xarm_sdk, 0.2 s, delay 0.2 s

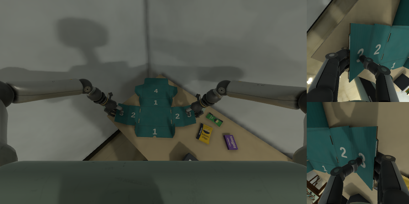R 493 -245 50, 1 35 -94, -3 -94 -35, 0, tips 0 2 141, 23 19 145, 0 19 146, -23 18 146. L 507 240 45, -1 -37 -93, -2 -93 37, 8, tips 0 13 145, 23 -12 147, 0 -12 147, -23 -24 147. Base. Head 0 57. Camera 126 0 777, 54 0 -84, 0 -100 0
right.set_servo_cartesian([493.0, -244.8, 49.6, -159.7, 0.3, -1.9])
right.set_gripper_position(0)
right.move_thumb(0.0, 1.9, 140.6)
right.move_index(23.0, 18.6, 145.4)
right.move_middle(0.0, 18.8, 145.5)
right.move_ring(-23.0, 18.3, 146.1)
left.set_servo_cartesian([506.7, 240.4, 45.4, 158.2, 0.2, -1.5])
left.set_gripper_position(51)
left.move_thumb(0.0, 13.2, 145.0)
left.move_index(23.0, -12.1, 147.3)
left.move_middle(0.0, -12.1, 147.2)
left.move_ring(-23.0, -24.0, 146.7)
base.move(0.0, 0.0, 0.0)
head.move(0.0, 57.0)

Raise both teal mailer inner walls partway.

right.set_servo_cartesian([493.0, -244.7, 49.6, -159.8, 0.3, -2.0])
right.move_thumb(0.0, 7.9, 137.4)
right.move_index(23.0, 15.5, 144.1)
right.move_middle(0.0, 15.8, 144.8)
right.move_ring(-23.0, 12.8, 144.6)
left.set_servo_cartesian([506.7, 239.6, 48.5, 159.5, 0.3, -1.5])
left.set_gripper_position(3)
left.move_thumb(0.0, 7.1, 143.2)
left.move_index(23.0, -8.7, 145.6)
left.move_middle(0.0, -6.1, 145.6)
left.move_ring(-23.0, -21.0, 145.7)
base.move(0.1, 0.0, 0.0)
